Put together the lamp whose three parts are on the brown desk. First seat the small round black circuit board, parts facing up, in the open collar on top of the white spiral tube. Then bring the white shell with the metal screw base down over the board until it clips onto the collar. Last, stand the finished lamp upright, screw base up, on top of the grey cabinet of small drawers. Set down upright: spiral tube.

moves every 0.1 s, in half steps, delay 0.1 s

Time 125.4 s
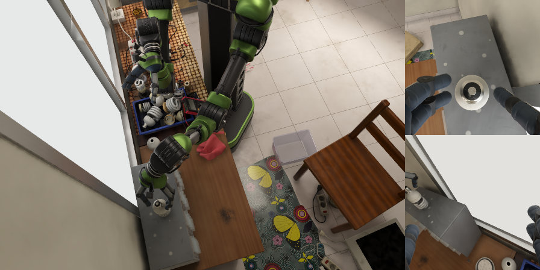C567 R428737395459551424421522557126t500425646i512574647m488574647e437798446 L447758298501585447400504504049t500534645i512467646m488468646e494767384

L498438537
L497430555
L499434573
L498446580
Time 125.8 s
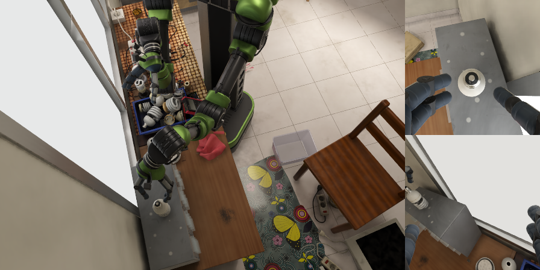C567 R428737395459551424421522558126t500425646i512574647m488574647e437798446 L447748303501585447400504504050t500534645i512467647m488468646e492764384

L498462571
L497476553
L499486531
hold
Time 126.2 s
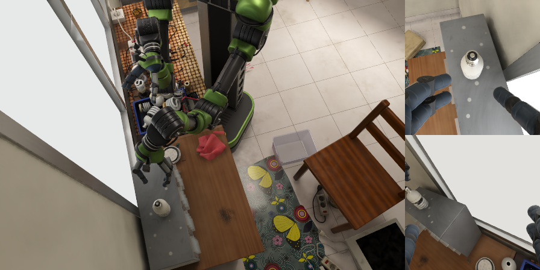C567 R428737395459551424421522557126t500425646i512574647m488574647e437798446 L447742314501585447400504504050t500534645i512467647m488468646e489765386

hold
hold
hold
hold
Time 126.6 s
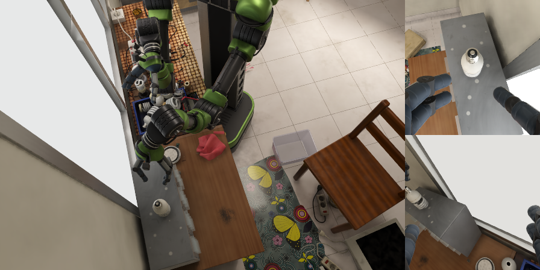C567 R428737395459551424421522557126t500425646i512574647m488574647e437798446 L447742315501585447400504504050t500534645i512467647m488468646e488765386

hold
L501498504
hold
hold
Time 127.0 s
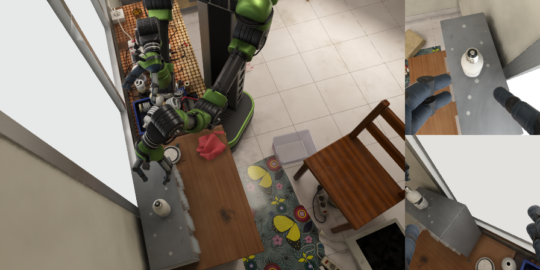C567 R428737395459551424421522557126t500425646i512574647m488574647e437798446 L447742315501585447400504504050t500534645i512467647m488468646e488764386

L499498504
done
